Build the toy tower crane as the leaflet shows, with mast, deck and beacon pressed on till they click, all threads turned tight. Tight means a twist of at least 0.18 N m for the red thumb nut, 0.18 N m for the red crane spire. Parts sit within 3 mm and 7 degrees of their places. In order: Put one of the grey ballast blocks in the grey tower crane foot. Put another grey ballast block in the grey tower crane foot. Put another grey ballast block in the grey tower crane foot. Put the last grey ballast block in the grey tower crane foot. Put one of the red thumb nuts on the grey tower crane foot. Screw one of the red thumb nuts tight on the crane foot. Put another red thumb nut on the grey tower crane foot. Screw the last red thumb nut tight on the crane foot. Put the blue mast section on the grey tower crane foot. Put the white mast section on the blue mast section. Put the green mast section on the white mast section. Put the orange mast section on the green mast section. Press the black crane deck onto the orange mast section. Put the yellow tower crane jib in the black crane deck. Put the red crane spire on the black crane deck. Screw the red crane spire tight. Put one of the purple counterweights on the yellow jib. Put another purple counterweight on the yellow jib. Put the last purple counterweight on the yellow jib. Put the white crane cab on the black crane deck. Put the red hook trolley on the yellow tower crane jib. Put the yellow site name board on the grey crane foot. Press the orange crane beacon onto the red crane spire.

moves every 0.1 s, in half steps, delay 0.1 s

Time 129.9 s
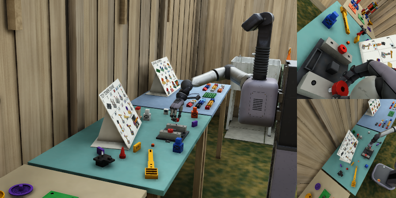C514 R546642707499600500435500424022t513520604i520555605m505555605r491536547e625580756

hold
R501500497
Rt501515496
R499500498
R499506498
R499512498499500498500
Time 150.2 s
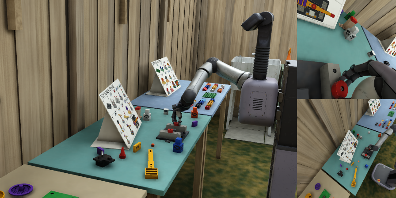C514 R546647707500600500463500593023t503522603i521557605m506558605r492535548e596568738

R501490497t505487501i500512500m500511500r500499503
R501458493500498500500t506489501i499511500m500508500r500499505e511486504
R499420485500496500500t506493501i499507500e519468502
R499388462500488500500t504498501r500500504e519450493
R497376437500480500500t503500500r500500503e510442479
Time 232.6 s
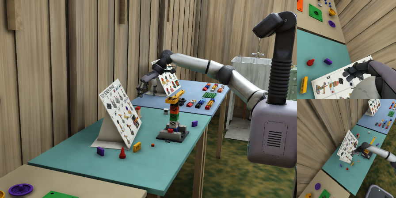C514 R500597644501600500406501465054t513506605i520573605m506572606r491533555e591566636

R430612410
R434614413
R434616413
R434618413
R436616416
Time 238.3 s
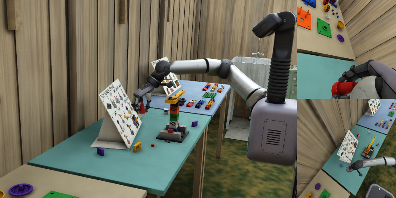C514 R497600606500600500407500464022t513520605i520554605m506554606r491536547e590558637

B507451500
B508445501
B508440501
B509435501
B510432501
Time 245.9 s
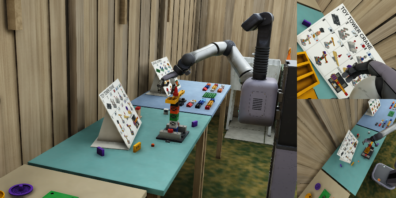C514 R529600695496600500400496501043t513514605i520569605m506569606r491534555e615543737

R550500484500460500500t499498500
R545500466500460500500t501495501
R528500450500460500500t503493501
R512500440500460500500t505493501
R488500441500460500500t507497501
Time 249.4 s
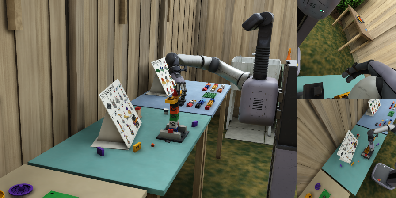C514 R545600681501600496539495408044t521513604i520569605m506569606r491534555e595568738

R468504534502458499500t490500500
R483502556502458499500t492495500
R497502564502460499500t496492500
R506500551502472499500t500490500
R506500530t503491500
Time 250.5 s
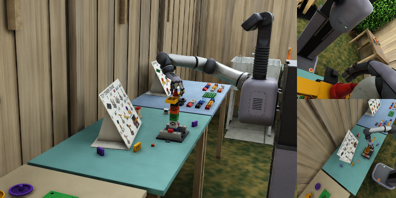C514 R542601691503600497564496424048t512509605i520569605m506569606r491534555e591569734

R512496487
R526496489e514506518
R539498494
R546500485
R545498470
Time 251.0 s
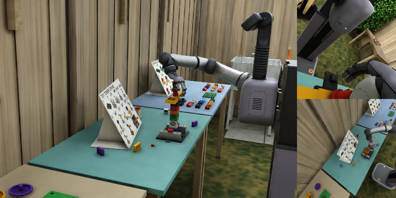C514 R546601690503600497564496423052t512505605i520569605m506569606r491534555e594570737

R530498453t501506500
R508498445t500508500
R480498452t497509500
R459500467t494506499
R444500495t493503499
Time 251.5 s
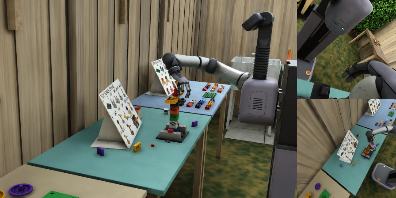C514 R547600682503600497564496423043t515514605i520569605m506569606r491534555e592569735

R444502522t496499499
R464500545t499497500
R490500556t501496501
R506498546t502496501
hold
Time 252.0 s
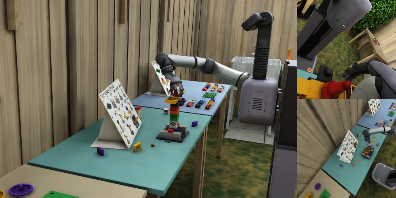C514 R541601689503600497564496424046t511511604i520569605m506569606r491534555e589569732

hold
hold
hold
R500500500501500502500t500504500i500496500m499495500
R499500503504500503500t500505500i500495500
R497500504504500504500i500495500m500494500
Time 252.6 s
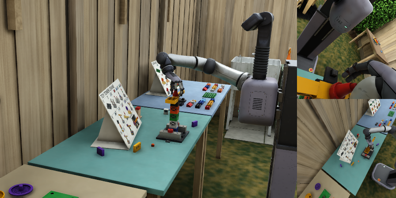C514 R541601691502600497564496424044t513511605i520567605m505567606r491534555e591569734

R497500504507500505500t500505500i500495500m500494500
R497500504t500504500i500495500m500494500
Rt500504500i500495500m500494500
Rt500505500i500495500m500494500
R501500497500504500500t500505500i500495500m500494500
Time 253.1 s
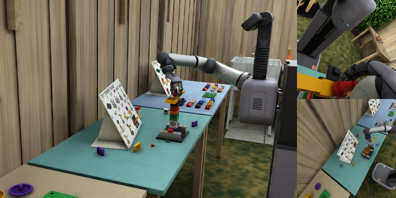C514 R541601693500600500564500423031t513517605i520560605m505559606r491534555e591569734

R501500497500514500500t500505500i500495500m500499499
R502500499500530500500t500501500i500499500m500498499e518506522
R500500500500568500500t501511497i499495498m500493497r500500499
R500500500500608500500t502522493i498490497m499487495r500500497
R500498500500638500500t503528489i498486495m499484493e595490577
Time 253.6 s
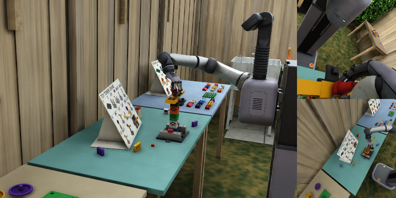C514 R541601692500600501546501411023t512521605i520557605m505557606r491534555e596569739

R502498499498654501500
R501498497498658501500i498485496r500500498
R499498498497658504500t504526490m500484494r500500498e601460541
R501498497497654504500r500500498
R500498496497650504500e571414489
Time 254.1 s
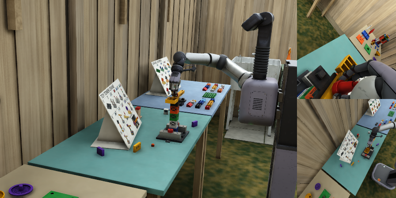C514 R541601693501600502448502415021t512523604i521556605m505556605r491534551e616562750

R501498497497646504500i497485495r500501498
R501498497497642504500
R499498498497644504500
R500498500499648503500m500485494r500501498
R498498501499654503500
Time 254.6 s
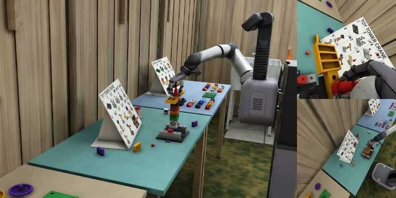C514 R541601692501600500401501487021t512522604i520556605m505556606r491535549e621546742

R498498501501658502500
R500498500502662504500
R500498500504662503500
R501498497504660503500t503520494i499489497m499489496e423490371
R501498497501660502500t503522492i499489496m499488495
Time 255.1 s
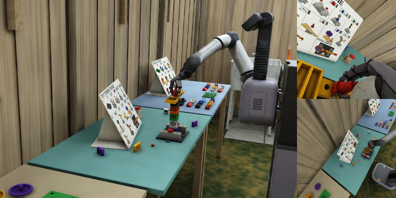C514 R541601693501600499441501581021t512522604i520556605m505555606r491536547e612530715

R501498497501632502500t504525491i498488496m499487495
R501498497501586502500t504528489i498486495m500486494
hold
R501498497500516500500t504525491i498488496m500488495
Rt503520494i498491497m500490496
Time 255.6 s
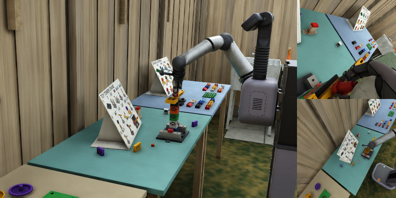C514 R541601693500600500517500598021t512522604i521555605m505555606r491536547e601532700

hold
hold
R502498499500548500500t504520494e477518489
R502498499500588500500e462526465
R499498498500588500500
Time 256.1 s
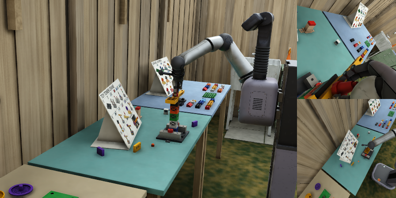C514 R541601693500600500523500597022t512521604i520556605m505555606r491536547e600533699

hold
Rt504523492i498489496m499489495
Rt504526491i498487496m499487495
Rt504524491i498489496m500488495
Rt504520493i498490497m500490496
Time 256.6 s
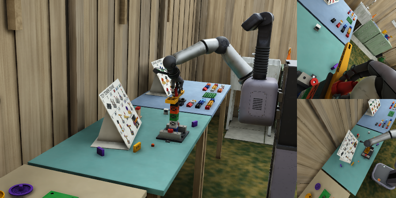C514 R541601692500600500558500581022t512521604i520556605m505555606r491536547e595536695

Rt503515496i499493498m500493497
Rt501505499i500497499m499497499
R500498500500498500500t500499500i500501500m500501500
R500498500500488500500t500498500i500502500m500502500
R502498499500472500500t500497500i500503500m500503500
R502498499500434500500t500496500i500504500m500504500
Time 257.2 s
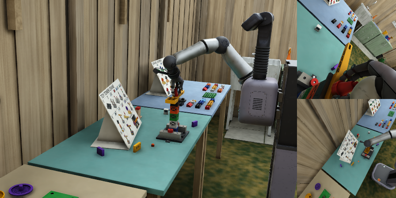C514 R541601693500600500554500584027t512519604i520558605m505558606r491536547e596535695

R502498499500396500500t500495500i500505500m500507499r500499504
R501498497500366500500t500497500m500505499r500498505e568458546
R501498497500352500500r500498506
R501498497500346500500r500499504e578474593
R503498496501344502500r500500503e577490611
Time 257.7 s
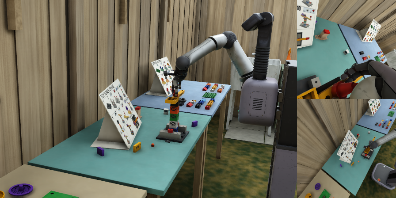C514 R540601693500600499483501599036t512515604i520563605m505564605r491534553e605529701

R503498496501344502500m501500500
R502498495501344502500e566534639
R502498495501346502500r500500501
R503500496501346502500e543584642
R501500497501352502500e528606634
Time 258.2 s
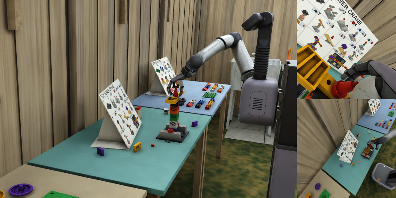C514 R541601692501600499403501523037t512515604i520563605m506564605r491534555e621534731

R500498500502358504500
R497498504500392504500
R497498504500434504500
hold
hold
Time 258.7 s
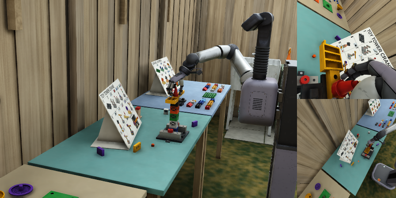C514 R541601693500600500409500458037t512515604i520563605m506564605r491534555e622549745

hold
hold
Rt500502500i500499500m500499500
Rt500505500i500495500m500496500
Rt500505500
R500498496502504499500t500505500i500495500m500496500
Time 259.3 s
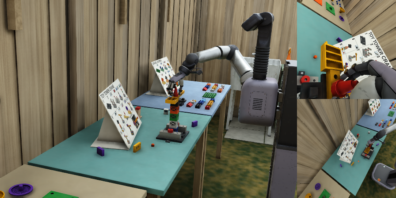C514 R541601693500600500410499456030t512518604i520560605m506561605r491534555e622550746

R500498496502514499500t500504500i500495500m500496500
R501498497500528500500t500504500i500495500m500496500e501482488
R501500497500552500500t500499500i499500500m500496500
R501500497500576500500m500495500
R501500497500594500500t502511498i499494499m499496499r500500499e495428433
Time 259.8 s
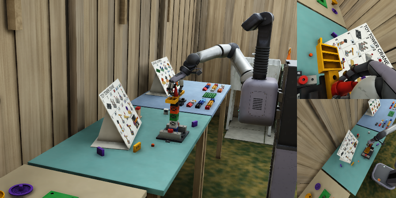C514 R541601692500600500404500473026t512519605i520557606m506557605r491534555e623547744

R499498498500598500500t502522494i499488497m499492497r500500497
R500498500501574502500t503528490i499485496m499488495
Rt504527489i498485495m500488494
Rt505519494i498489496m500491496r500500498
Rt505518495m500492497r500500498
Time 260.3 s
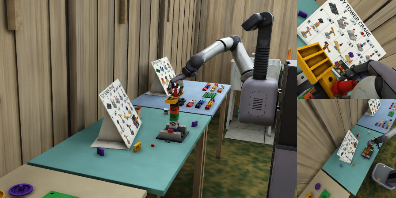C514 R541602692500600500402500522020t510523604i521556605m505555605r491534553e621536732

R499496498500502500500r500500498
Rt505519494i498489497r500500498
R501496497500508500500
R501498497500548500500r500501498
R501498497500588500500e468462420
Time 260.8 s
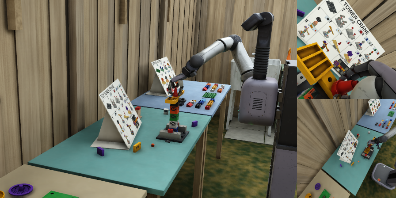C514 R541602693500600500404500530021t511522604i521556605m505555605r491534549e620534730

R500498496501584502500
R500498496501556502500r500501498
Rt505520493i497488496
Rt506523492i497487496m499491496r500501499
Rt506519494i498489497m499493497
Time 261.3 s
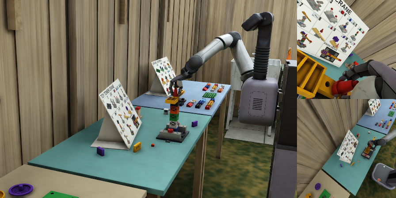C514 R541602693500600500422500562021t511522604i520556605m505555605r491536547e616530720

hold
R499496498500508500500i498488496m500493497
R499498498500546500500
R499498498500592500500e457488423
R499498498500626500500
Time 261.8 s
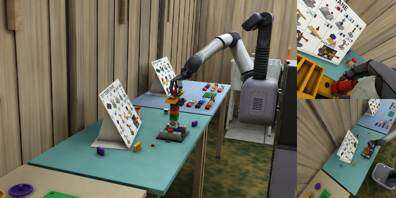C514 R541602693500600499436500577021t512522604i520556605m505555605r491536547e614529715

R499498498500644500500t504522493i498487496m500492497e428510398
R499498498502650499500t505524491i498486495m500491496
R501498497502646499500t507527490i498485495m500490496e425536423
R501496497502608499500
Rm500489495
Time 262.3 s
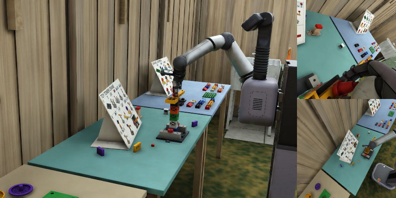C514 R541602693500600499518501598020t506523604i520554605m505556605r491536547e603531700

Rt514527490
hold
Rt517527489m499488495
hold
Rt518527489i497487495
